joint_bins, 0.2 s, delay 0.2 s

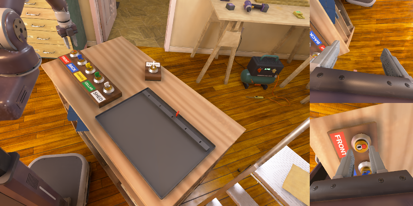R joints 1 66 29 40 -1 45 145, 581 -197 911, 0 -1 -100, 57 -82 1, 35. L joints -25 10 26 115 0 29 25, 346 59 1100, 0 0 -100, 0 100 0, 94. Torso joints 858. Base. Camera -445 -523 1555, 64 -13 -76, -12 -99 7

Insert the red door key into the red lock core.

128 127 128 129 128 128 128 96 128 128 128 128 128 128 128 255 128 128 128 128
